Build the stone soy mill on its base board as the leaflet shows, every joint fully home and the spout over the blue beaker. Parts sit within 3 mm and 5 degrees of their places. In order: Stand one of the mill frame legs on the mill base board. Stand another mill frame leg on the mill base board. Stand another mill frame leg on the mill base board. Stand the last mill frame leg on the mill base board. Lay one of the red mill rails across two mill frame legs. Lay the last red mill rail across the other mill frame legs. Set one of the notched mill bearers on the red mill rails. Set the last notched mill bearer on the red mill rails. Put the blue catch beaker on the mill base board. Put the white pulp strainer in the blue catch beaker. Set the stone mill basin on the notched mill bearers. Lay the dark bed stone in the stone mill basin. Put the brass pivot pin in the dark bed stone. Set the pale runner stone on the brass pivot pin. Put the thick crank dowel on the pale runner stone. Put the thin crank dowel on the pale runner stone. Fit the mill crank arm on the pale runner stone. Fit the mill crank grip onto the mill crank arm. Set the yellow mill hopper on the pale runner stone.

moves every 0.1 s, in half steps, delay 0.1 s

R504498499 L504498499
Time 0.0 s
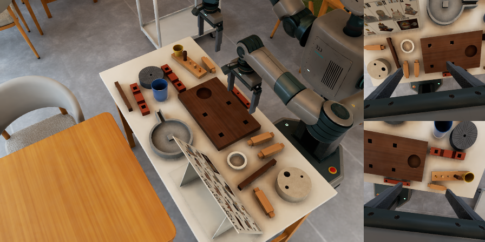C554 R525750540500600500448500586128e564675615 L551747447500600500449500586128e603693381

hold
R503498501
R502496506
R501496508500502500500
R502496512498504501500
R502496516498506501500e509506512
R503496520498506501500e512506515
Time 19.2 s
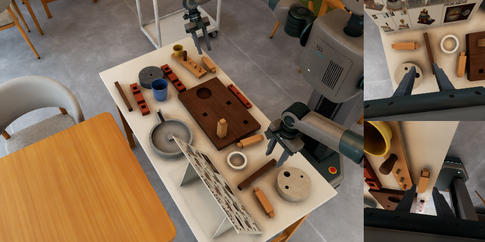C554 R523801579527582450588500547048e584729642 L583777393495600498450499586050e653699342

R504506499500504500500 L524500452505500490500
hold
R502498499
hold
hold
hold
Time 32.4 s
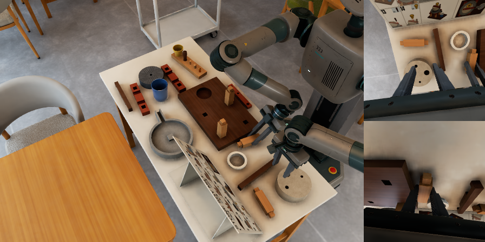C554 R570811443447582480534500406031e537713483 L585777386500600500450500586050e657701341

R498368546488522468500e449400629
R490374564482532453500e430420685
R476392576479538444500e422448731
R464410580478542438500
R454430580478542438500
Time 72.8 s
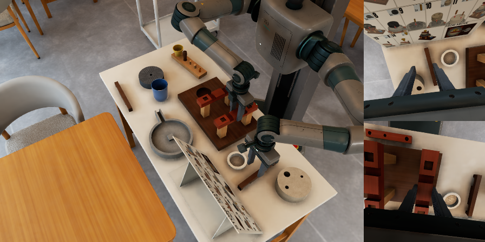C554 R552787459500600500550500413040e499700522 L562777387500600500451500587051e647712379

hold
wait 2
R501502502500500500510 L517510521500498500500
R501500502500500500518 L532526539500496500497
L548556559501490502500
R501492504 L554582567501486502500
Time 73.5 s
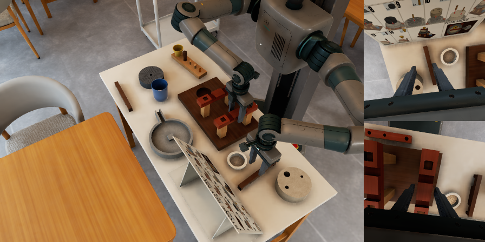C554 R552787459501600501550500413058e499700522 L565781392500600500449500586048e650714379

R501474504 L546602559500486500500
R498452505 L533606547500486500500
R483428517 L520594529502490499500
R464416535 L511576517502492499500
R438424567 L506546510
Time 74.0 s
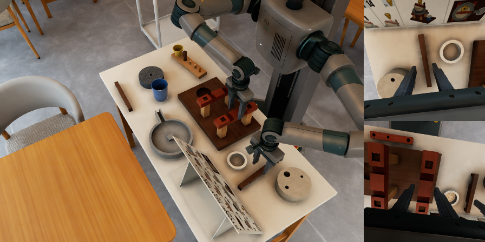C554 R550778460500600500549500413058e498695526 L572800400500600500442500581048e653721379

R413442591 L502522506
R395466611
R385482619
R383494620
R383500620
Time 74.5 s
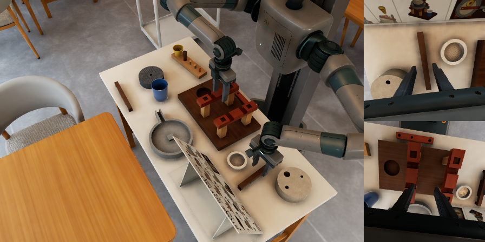C554 R530770480501600500549499413058e484692551 L572803400500600500441499581048e653722379

R384506622e451516652
R384508622501500502500 Le496494500
R384512622
R384514622
R386518621
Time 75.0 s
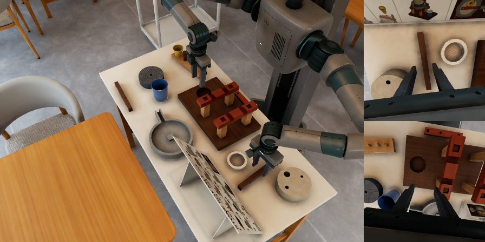C554 R506772503500600499550499413058e476695583 L572803400500600501441499581048e654721379

R387518618
R396518608
R408516595
R429514577
R446510559
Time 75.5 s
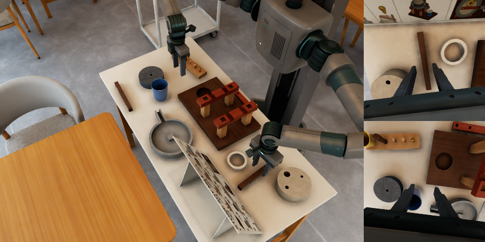C554 R485776525500600500550499413058e475703608 L572803400500600500441500581048e654721379

R467506536
hold
R495500508
hold
hold
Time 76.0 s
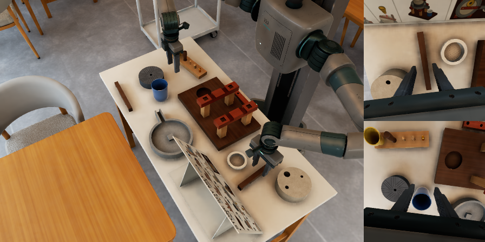C554 R482777528500600500550500413058e476704613 L572803400500600500441500581048e653721379

hold
L501518504
L500538504
L500558504
L500564504
L500558504
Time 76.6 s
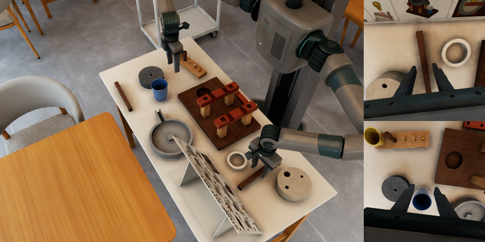C554 R482777528500600500549500413058e476704613 L572811400500600501441500581048e652724379

L501546504
L501528502
hold
hold
hold
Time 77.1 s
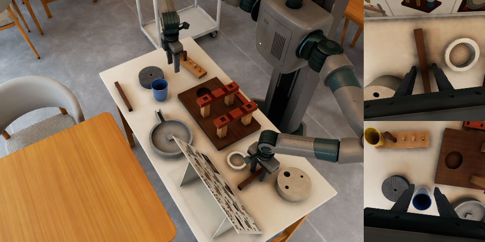C554 R482777528500600500550500413058e476704613 L572817401500600500441500581048e651726378

L501498502498500501460
L501498502498500501460
L501498502498500501460
L501498502500500500481
hold
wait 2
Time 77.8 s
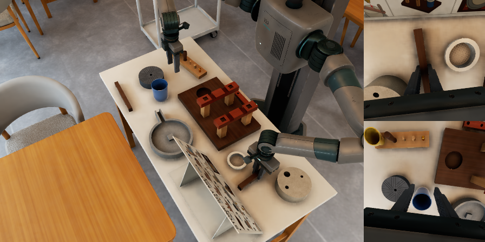C554 R482777528500600500550500413058e476704613 L572817401500600500441500581020e651726378

L501470502
Re501502497 L500440504500498500500e504478500
L495400510498488501500e503464501
L493372520498474501500e494458502
L480352538496458501500e475448501
L472346556496446500500e451440500
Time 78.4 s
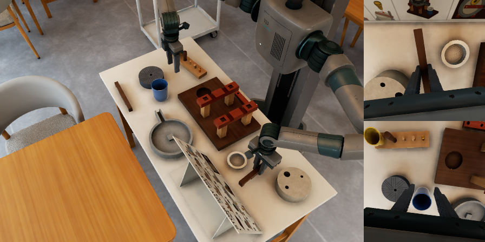C554 R482777528500600500550500413058e476704613 L570799403499600499432500574020e652720379

L459352578494436500500e422426502
L449362597494430500500
L440382613492426501500
L436398623492424501500
L431416632494422500500e342410535
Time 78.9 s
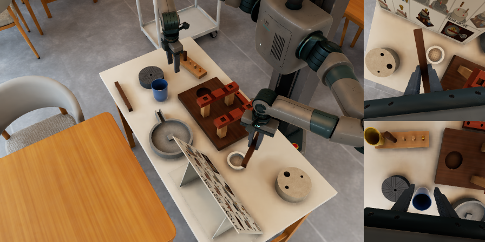C554 R482777528500600500549500413058e476704613 L561775418500600494408502540020e632704380

L428430637494422502500e337410550
L424446643494422502500e333408566
L422460648493422503500
L421480652493424503500
L421500652494428502500e332448605
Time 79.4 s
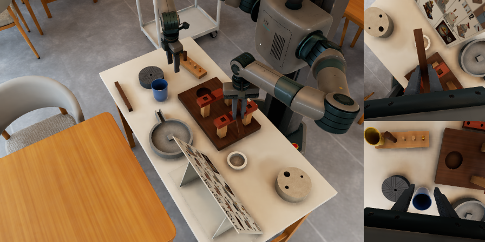C554 R482777528500600500550500413058e476704613 L546763446504599489401502487020e598686393

L430530636495438504500e351472598
L443552610497450503500e376496584
L464564574499466503500
L480564542501480502500
L492546518
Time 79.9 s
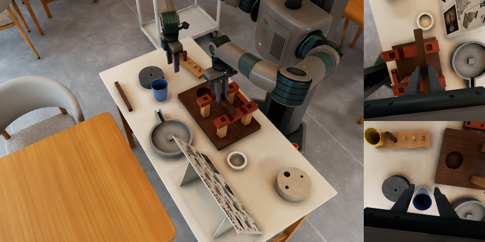C554 R482777529500600500550500413058e476704613 L534770469507599487412500452020e575684409

L498526505501496502500
hold
hold
hold
hold
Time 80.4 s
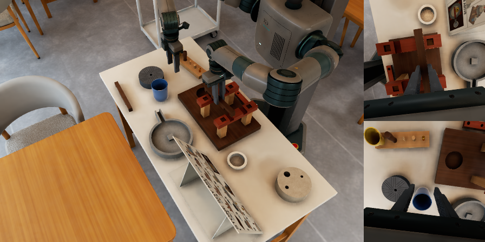C554 R482777528500600500549500413058e476704613 L533775470507599488413500450020e573686409

hold
L504498499
L506498498
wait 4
L502502499
L502506499
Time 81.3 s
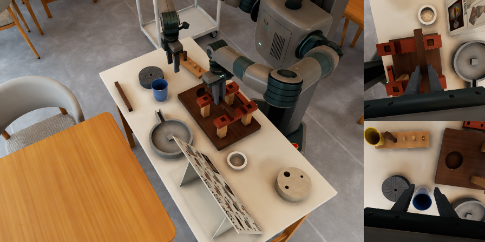C554 R482777528500600500549500413058e476704613 L534775470507599488413500450020e573686409

L502510499
L502510499
L504510499
L505506496
L506504493
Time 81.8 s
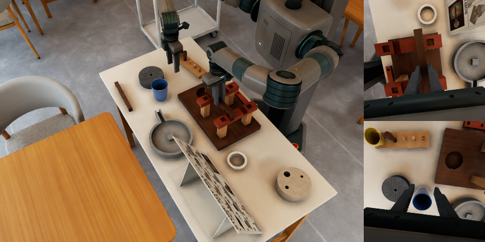C554 R482777528500600500550500413058e476704613 L533777470507599488413500450020e573688409

L506502493501500502500
L505504496503500501500
L504508499505500502500
L503512501506500504500
L501512502506500504500
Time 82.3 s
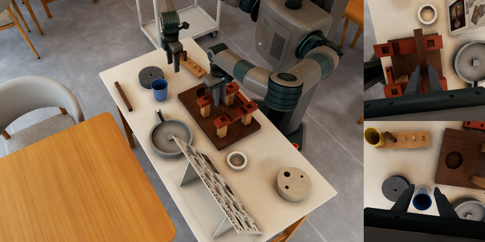C554 R482777528500600500550500413058e476704613 L534778469506599489413500450020e574689407

L500512504506500504500
L501510502
L503508501503500503500
L504504499
L505502496503500501500
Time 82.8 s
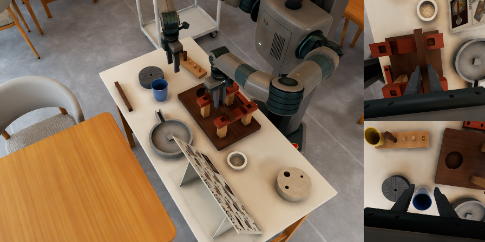C554 R482777528500600500550500413058e476704613 L534781469504600493413500450020e576691405

L504500494503500501500
L504500494501500504500
L503500497500502511500
L504500499497502520500
L503502501493502533500
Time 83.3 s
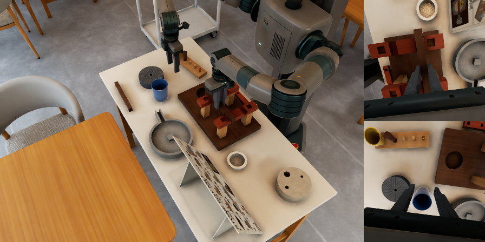C554 R482777528500600500550500413058e476704613 L534781468500600494413497450020e578692403

L503502503490500536500e512486498
L501504504491500531500
L503504503492500523500
L504504505
L506502504
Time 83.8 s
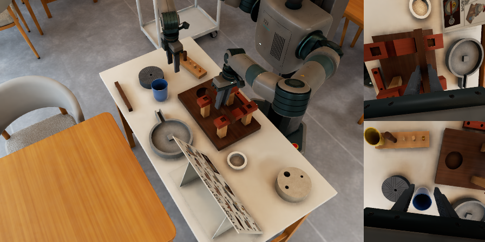C554 R482777528500600500549500413058e476704613 L534782469480597488416477451020e579690403

L508502503
L508500503501500497500
L507502502506500489500
L505504502512500480500
L503508501516500475500
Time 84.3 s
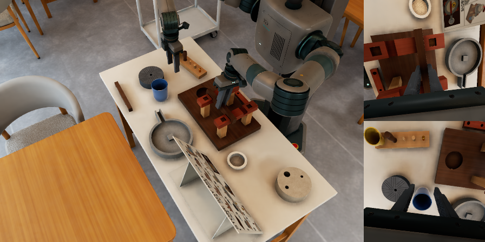C554 R482777528500600500550500413058e476704613 L535783469482598489415479451020e579691403

L502510499517500472500e505524485
L502510499517500476500e503522490
L502510499513500482500e500520494
L503508501
L503508501502500495500
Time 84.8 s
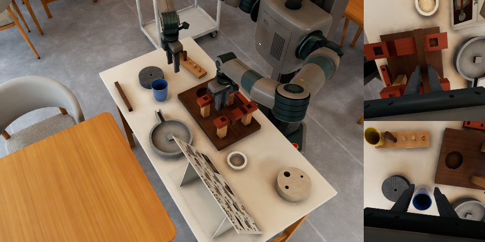C554 R482777528500600500550500413058e476704613 L535785469498600499413498450020e580695401

hold
hold
hold
hold
R475498497500490500500 L502500499500500500510
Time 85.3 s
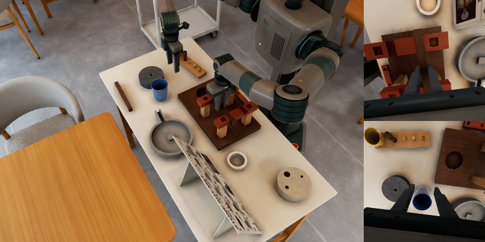C554 R482777528500600500550500413058e476704613 L535786470500600499413500450020e579695401

R446498493500476500500e497504493 L502498499500500500519
R411498485500460500500 L502498499
R388500481500446500496 L502494499
R376502479500436500500 L502476499
R374504478501430502494 L504450499
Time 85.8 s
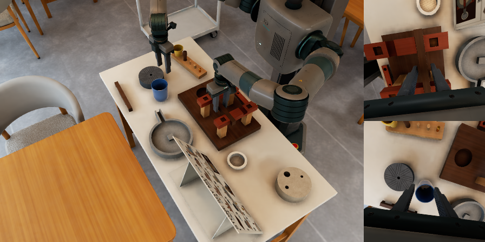C554 R465777526501600500571499429054e475706610 L535785469500600499413500450039e579695401

R378508478499426503500 L503412497
R381512479499424503500 L506382489
R384516478499424503500 L509362469e561434492
R385522480501424502500 L517354444e583438481
R387528479501424502500 L523360414e601454468
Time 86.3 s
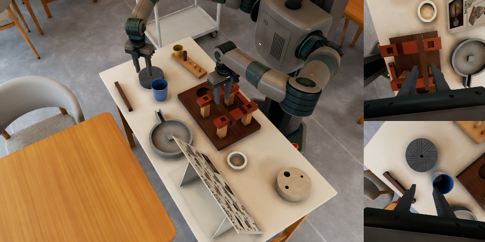C554 R441780521501600500596499473050e473711600 L536764465500600499413499450039e588684400

R389536478499424503497 L530374388e611474460
R391548478499426503500 L535396367e615494454
R396562480499428503500 L538414353e611508455
R410576483500432504500 L539432344e609520456
R429586487500440504500 L540446341e600530459
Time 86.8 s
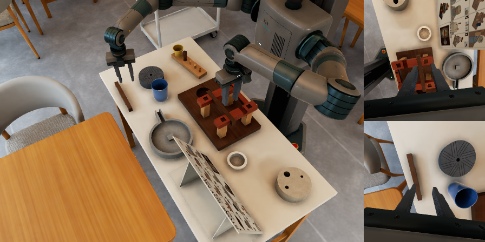C554 R420790517501600500597499522047e472719585 L542743440500600500413500450039e612682391

R452582493500452504500 L536460349e586532467
R473570496499466503500 L534472365e571532473
R487546499499478503500 L529484390e550528481
L522490417e535520486
R500508500501496502500 L514496447
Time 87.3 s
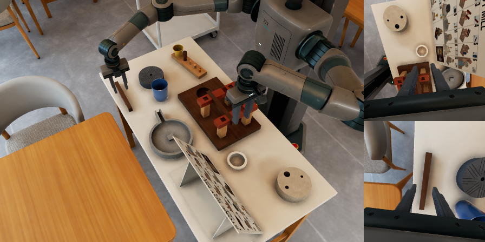C554 R413803516500600500589500545047e472726578 L548737414500600501413500450039e627687386

hold
R503500501 L503498490498500501500
hold
hold
hold
hold
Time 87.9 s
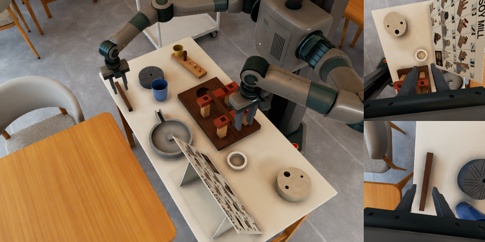C554 R413803516500600500589500545047e472726577 L548737411499600500413499450039e628688385

hold
L500498504
hold
hold
L501498504
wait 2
R504518505
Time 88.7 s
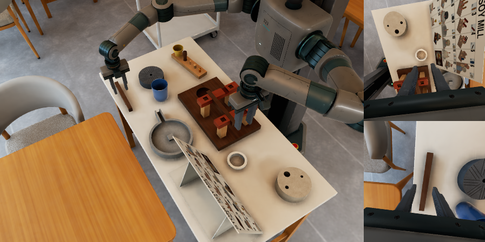C554 R413803516500600500589500545047e472726577 L548737411499600500413499450039e628688385

R505538507
R505558509
R505566507
R502558506
R503548503
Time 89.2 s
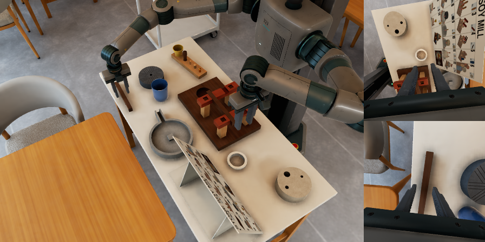C554 R414813517500600500589500545047e472732578 L548737411499600500413499450039e628688385

R501528502
hold
hold
hold
R503498501498500501460
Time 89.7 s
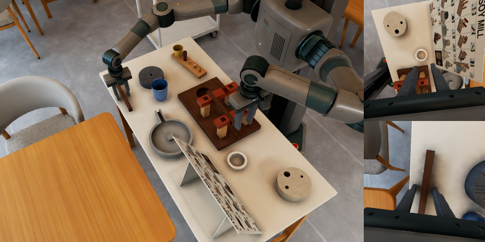C554 R413817517500600500589500545047e472734577 L548737411499600500413499450039e628688385

R503498501498500501460
R503498503500500500460
R503498503500500500480
hold
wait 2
R503470501
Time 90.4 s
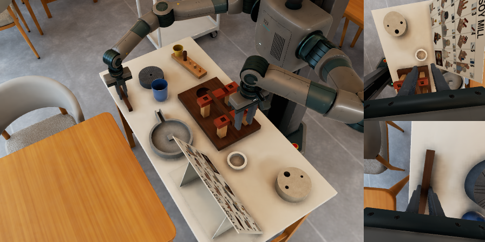C554 R414817517500600500589500545019e472734578 L548737411499600500413499450039e628688385

R508442499
R528404494501498502500
R553382488503498501500
R586374478e498424533
R613378470504498500500e503420529
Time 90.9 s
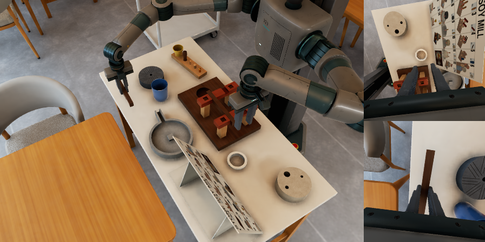C554 R420801515498600501589501546019e471724583 L548737411500600500413499450039e628688385

R634392464
R648406460504498500500
R658418459
R663428457504498500500
R667436455504498500500
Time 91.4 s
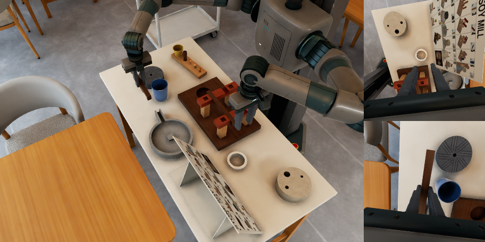C554 R448782507497600503588501547019e472711587 L548737411500600500413500450039e628688385

R670444452506498500500
R672450451506498500500
R672456451
R675462452504498500500e517456423
R675466452504498500500
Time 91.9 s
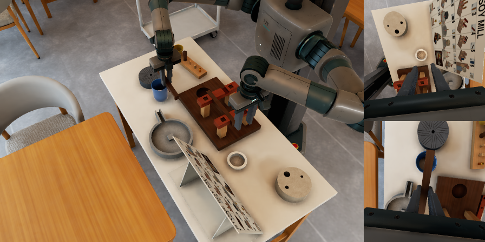C554 R484772496495600507588501548019e475702578 L548737411500600500413500450039e628688385

R676470452504498500500
R676474452504498500500
R676480452504498500500
R676486452504498500500
R676494452504498500500e559472370
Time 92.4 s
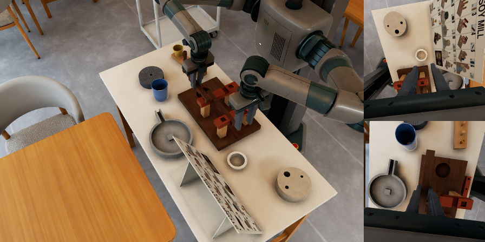C554 R515768487494599510587501549019e481694556 L548737411500600500413499450039e628688385

R673502453e568476369
R660512458503498501500
R640522463
R605532473502500499500
R573538483
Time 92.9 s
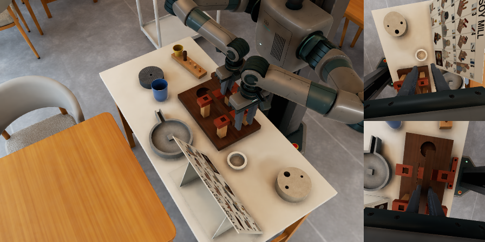C554 R545771478492599512586501550019e494691533 L548737411499600500413499450039e628688385

R539530491
hold
hold
hold
R503498503
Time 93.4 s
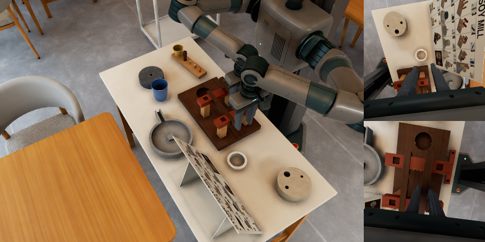C554 R550775477493599512587500550019e496693529 L548737411499600500413499450039e627688385

hold
R501500504
R501506502
R503510501
R503512501
R503512501
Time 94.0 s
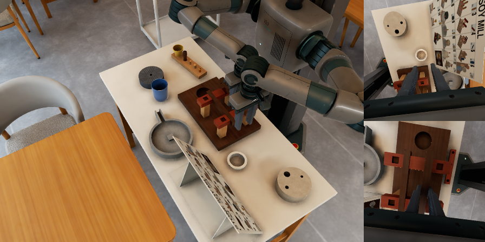C554 R550776477493599512587500550019e497694528 L548737411499600500413499450039e628688385

R500510504
R498506507
R497502510498500501500
R495502510
R497504508497500499500
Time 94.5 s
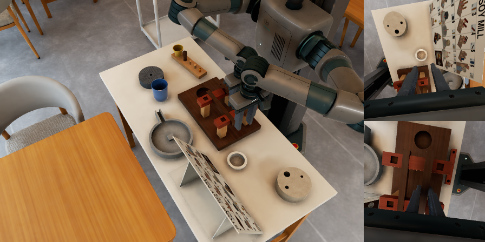C554 R550778478493599512587500550019e496695529 L548737411499600500413499450039e628688385

R500508504495500498500
R503512501494500496500
R504514499494500496500
R504512499495500498500
R502510499495500498500
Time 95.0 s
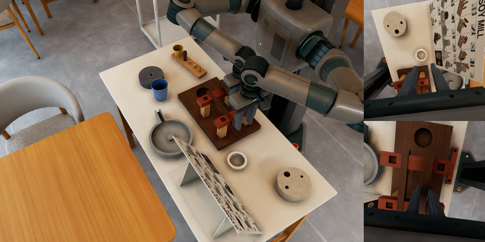C554 R550780477495600508587500550019e494697530 L548737411499600500413499450039e628688385

R501506502495500498500
R500504504
R498500507
R497500508497500499500
R498498507494500502500
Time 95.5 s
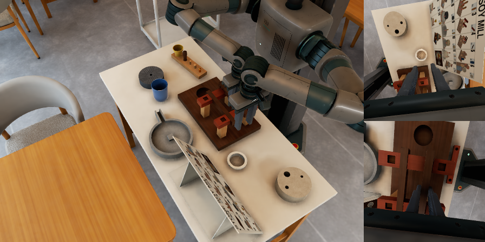C554 R550781478496600506587500550019e493698532 L548737411499600500413499450039e628688385

R500500506490500506500
R501500504482498513500
R503502501476498520500
R504502500473498525500
R504504500479500523500
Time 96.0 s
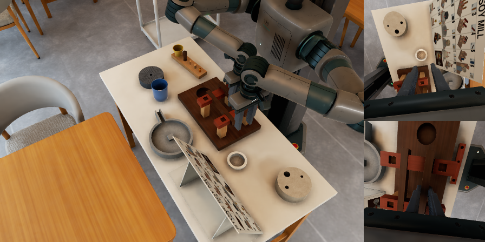C554 R550782478487599494586514550019e494695532 L548737411499600500413499450039e628688385

R504504500486500518500
R503504503
R504502505
R507500506
R507502506501500497500
